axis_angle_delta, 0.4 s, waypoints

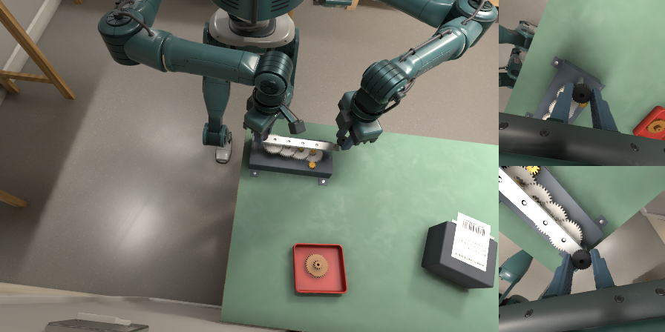R 449 35 123, 1 0 -100, 82 -57 1, 27. L 454 236 124, 0 0 -100, 97 25 0, 26. Base. Camera 820 -14 735, -42 3 -91, -3 100 5

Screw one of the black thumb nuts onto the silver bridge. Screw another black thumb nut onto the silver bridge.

right position: -0.7 -1.0 -0.4; gripper: 2.3
left position: 0.3 -1.2 -0.4; rotation: -0.10 -0.01 -1.00 0.1; gripper: 2.2
base: 0.0 0.0 0.0
